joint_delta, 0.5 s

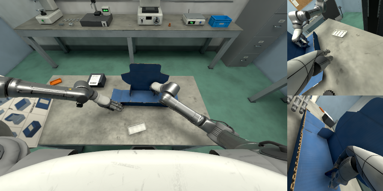R joints 20 29 -45 110 17 -56 8, 587 -83 33, 26 -2 -96, 65 74 16, 0, tips 17 32 120, 21 46 119, 7 49 65, -11 47 60. L joints 63 74 -103 125 80 -30 -33, 433 278 32, 0 17 -99, 4 99 17, 40, tips 30 -105 101, 29 -155 105, 5 -166 110, -19 -157 105. Torso joints 791. Base. Head 0 56. Camera 120 3 677, 56 0 -83, 0 -100 0

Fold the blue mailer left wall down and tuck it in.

R493498498478503526492500t503528490i505480484m500499502r500500500 L527405538363633467410501t500500500i500500500m500500500r500501501 T499 B500500500
